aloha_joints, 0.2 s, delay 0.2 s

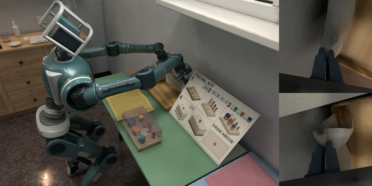R joints 107 24 -113 59 -85 60 -55, 700 -202 141, 49 1 -87, -87 -1 -49, 4. L joints 94 -10 -85 31 69 -74 -47, 694 -21 136, 50 1 -87, -87 0 -50, 4. Torso joints 248. Base. Camera -47 -1016 823, 37 72 -59, 89 -45 1
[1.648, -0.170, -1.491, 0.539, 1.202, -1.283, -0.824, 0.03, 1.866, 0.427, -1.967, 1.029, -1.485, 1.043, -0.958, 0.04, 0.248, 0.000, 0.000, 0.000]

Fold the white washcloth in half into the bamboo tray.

[1.647, -0.168, -1.492, 0.544, 1.200, -1.281, -0.820, 0.00, 1.869, 0.430, -1.971, 1.040, -1.494, 1.035, -0.948, 0.00, 0.248, 0.000, 0.000, 0.000]
